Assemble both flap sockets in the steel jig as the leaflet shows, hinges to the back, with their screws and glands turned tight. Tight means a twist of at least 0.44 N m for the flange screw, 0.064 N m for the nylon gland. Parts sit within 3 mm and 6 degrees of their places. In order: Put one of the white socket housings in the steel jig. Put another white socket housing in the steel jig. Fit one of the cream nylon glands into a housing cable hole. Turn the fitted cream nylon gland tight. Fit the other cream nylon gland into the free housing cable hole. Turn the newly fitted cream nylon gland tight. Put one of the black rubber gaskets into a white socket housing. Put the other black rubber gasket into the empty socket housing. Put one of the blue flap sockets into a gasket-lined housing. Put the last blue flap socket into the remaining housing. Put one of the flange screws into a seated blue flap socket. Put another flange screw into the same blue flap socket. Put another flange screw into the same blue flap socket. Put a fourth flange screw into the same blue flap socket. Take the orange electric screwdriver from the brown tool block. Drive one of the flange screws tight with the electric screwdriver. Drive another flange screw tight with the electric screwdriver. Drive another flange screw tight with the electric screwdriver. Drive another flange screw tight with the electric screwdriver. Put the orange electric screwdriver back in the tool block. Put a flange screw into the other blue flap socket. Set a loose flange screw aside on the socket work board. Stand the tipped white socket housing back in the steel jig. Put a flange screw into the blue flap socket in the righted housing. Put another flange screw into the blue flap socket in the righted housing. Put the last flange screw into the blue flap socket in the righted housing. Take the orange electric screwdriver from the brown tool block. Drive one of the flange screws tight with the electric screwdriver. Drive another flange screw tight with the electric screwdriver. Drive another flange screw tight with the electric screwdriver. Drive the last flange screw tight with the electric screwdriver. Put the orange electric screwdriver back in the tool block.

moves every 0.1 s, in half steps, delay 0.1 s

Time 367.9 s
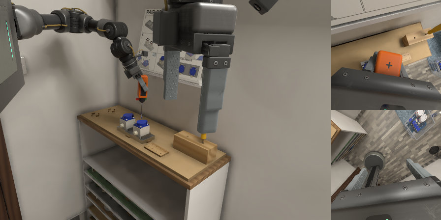C521 R507532324500600500532500405110e465451278 L480580523549586513527500404042e393507540

hold
hold
hold
L498500504
hold
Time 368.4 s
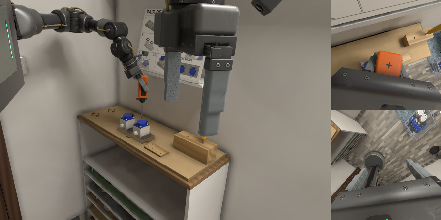C521 R508532323500600500532500405110e465451278 L480580522549586514527500404042e393507540

L499498498
hold
hold
hold
L498500501
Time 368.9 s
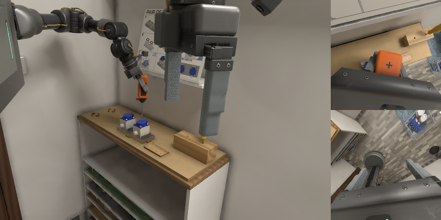C521 R508532323500600500532500405110e465451278 L480580522549586514527500404042e393508540

L499504498
L499508498
L498508497
L499506498
L499504498
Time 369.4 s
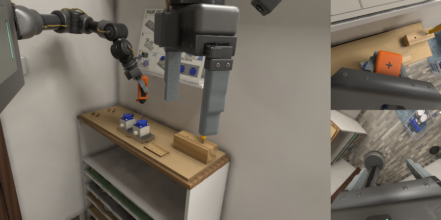C521 R508532323500600500532500405110e465451278 L480582522549586514527500404042e393508540

L500504500
L497504500
L498504501
L500498500500500500500
L500498500
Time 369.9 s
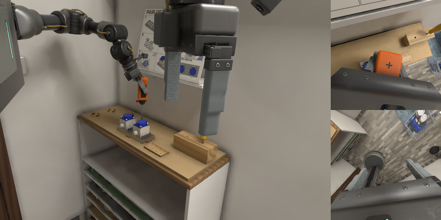C521 R508532323500600500532500405110e465451278 L480583522549586513527500404042e393509541

hold
hold
hold
hold
hold
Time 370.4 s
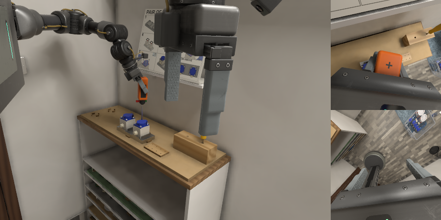C521 R508532323500600500532500405110e465451278 L480583522549586513527500404042e393509541

L498504501
L498510501
L498514501
L498516501
L498518501
hold
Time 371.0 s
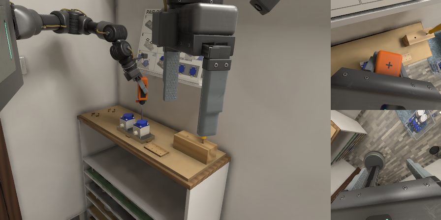C521 R507532323500600500532500405110e465451278 L479583522549586514527500404042e393509541

hold
hold
L500518500
hold
hold
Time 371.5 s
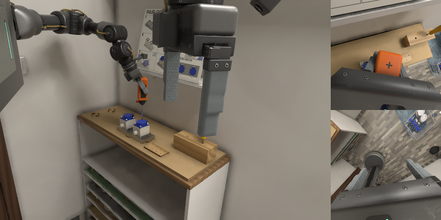C521 R507532323500600500532500405110e465451278 L480583522549586515529500404042e393509540

hold
L498518501
hold
L500518500
hold
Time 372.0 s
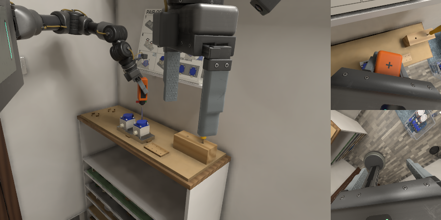C521 R507532323500600500532500405110e465451278 L479583522549586515529500404042e393510541

L500518500
hold
L498518501
hold
L500518500
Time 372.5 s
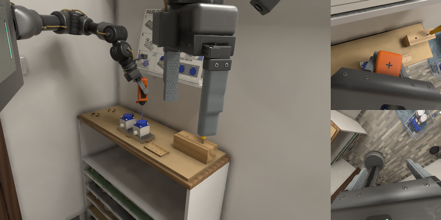C521 R507532323500600500532500405110e465451278 L480584522549586515529500404042e393510540

L500518500
hold
L498518501
L498520501
hold
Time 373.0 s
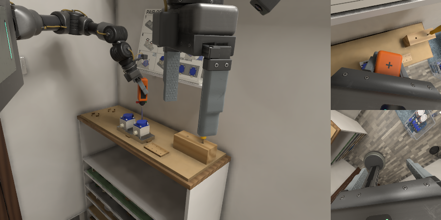C521 R507532323500600500532500405110e465451278 L480584522549586515529500404042e393510540

L500518500
hold
hold
L498520501
hold
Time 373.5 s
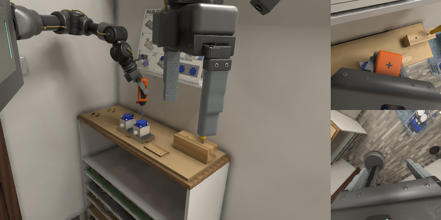C521 R507532323500600500532500405110e465451278 L480584522549586515528500404042e393510540

L498518501
hold
hold
L500518500
hold
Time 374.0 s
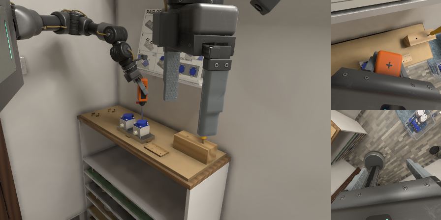C521 R507532323500600500532500405110e465451278 L479584522549586515531499405042e393510540

L499520498
hold
L500518500
hold
L500520500
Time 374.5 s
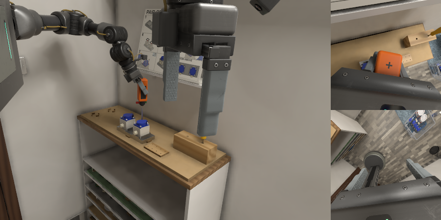C521 R507532323500600500532500405110e465451278 L479584522549586516531500405042e393510540

hold
hold
hold
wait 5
L500514500501498502500
L500510503501488502500
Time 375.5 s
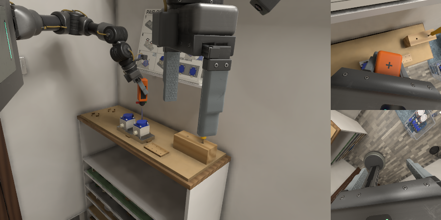C521 R507532323500600500532500405110e465451278 L479584522549586516531500405042e393510540

L500508503500482503500
L500506503498482501500
L498502501500484500500
L498502501500490500500
hold
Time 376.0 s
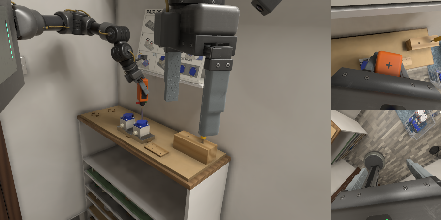C521 R508532323500600500532500405110e465451278 L479584523546586523544500410042e398510539

hold
hold
L498498501
L498494501
L500488500
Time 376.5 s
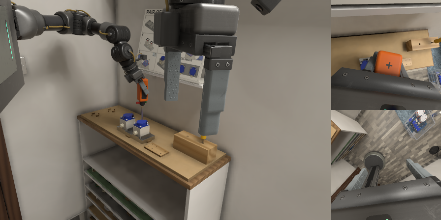C521 R508532323500600500532500405110e465451278 L479584523546586523545500411042e398509539

L500480500
L499472498
L497464495
L486466480500510500500
L471476466500520500500
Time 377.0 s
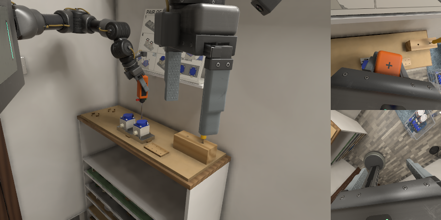C521 R508532323500600500532500405110e465451278 L479579522546586523544500410042e397507539

L462500456500528500500
L461520459500528500500
L475522471500520500500
hold
hold
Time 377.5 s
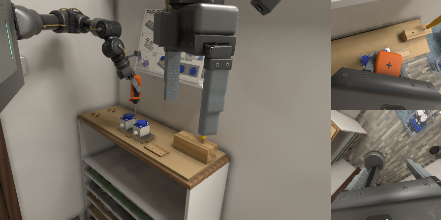C521 R507532323500600500532500405110e465451278 L472580514549586514527500404042e390509541

L500498500
hold
L497500500
L497504500
L499508498
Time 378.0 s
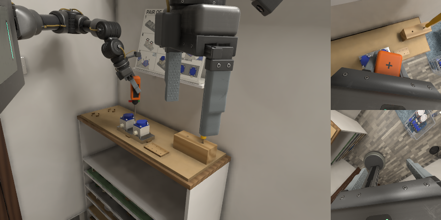C521 R508532323500600500532500405110e465451278 L472580514549586514527500404042e390509541

L502508499
L502506499e503498500
L499504498e500496500
L497504500e501496502
hold
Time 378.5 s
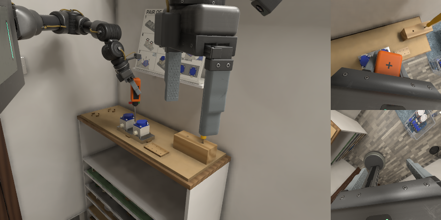C521 R508532323500600500532500405110e465451278 L472583514549586514527500404042e390509541

L498502501
L499498498
hold
L500498500
hold
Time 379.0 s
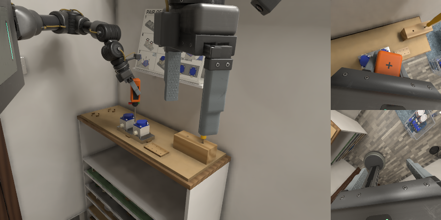C521 R508532323500600500532500405110e465451279 L472583514549586514527500404042e390509541

hold
hold
L497500500
L497504500
L498510501
L500514500
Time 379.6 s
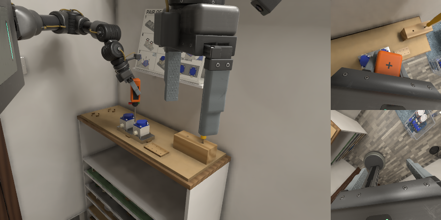C521 R508532323500600500532500405110e465451279 L472583514549586514527500404042e390509541

L500516500
hold
hold
L500518503
hold
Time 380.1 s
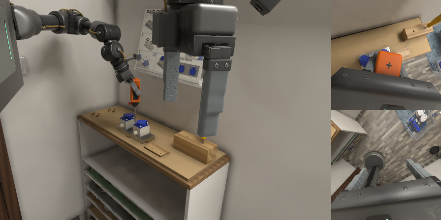C521 R507532323500600500532500405110e465451279 L472583514549586515528500404042e391509541

hold
hold
L501516502
hold
hold
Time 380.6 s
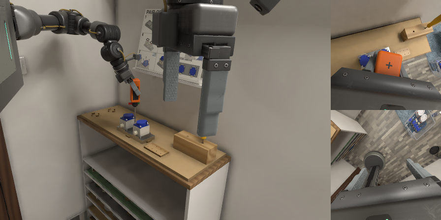C521 R507532323500600500532500405110e465451278 L471583514550586515528500404042e390510541

L500516500
hold
hold
L501516502
hold
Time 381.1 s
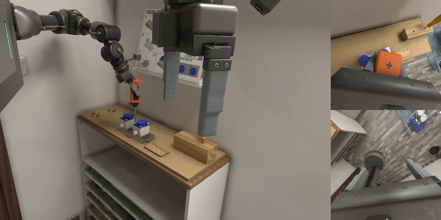C521 R507532323500600500532500405110e465451279 L472583514550586515528500404042e391510541

L500518500
L500516500
hold
hold
L501516502
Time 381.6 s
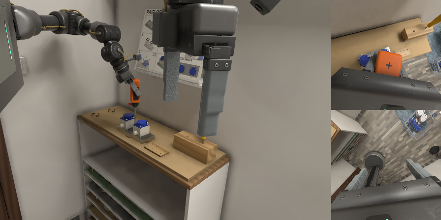C521 R507532323500600500532500405110e465451279 L472584514549586515528500404042e391510541

hold
L500518500
hold
L500516500
hold
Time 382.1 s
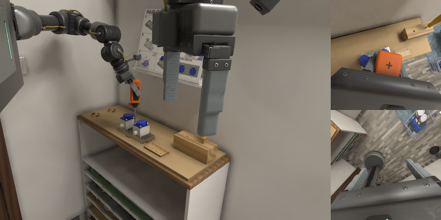C521 R507532323500600500532500405110e465451279 L472584514549586515528500404042e391510541

hold
L500518503
hold
hold
L500516500
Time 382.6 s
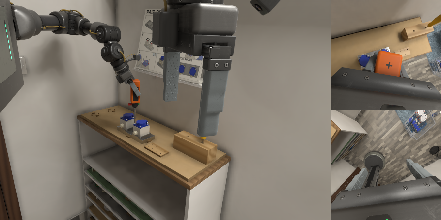C521 R507532323500600500532500405110e465451279 L472584514550586515528500404042e391510541

hold
L500518500
hold
hold
hold
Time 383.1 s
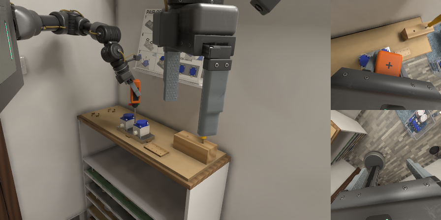C521 R507532323500600500532500405110e465451279 L472584514549586515528500404042e391510541

hold
hold
hold
L500518500
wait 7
L500514503498496501500
L500510503498488501500
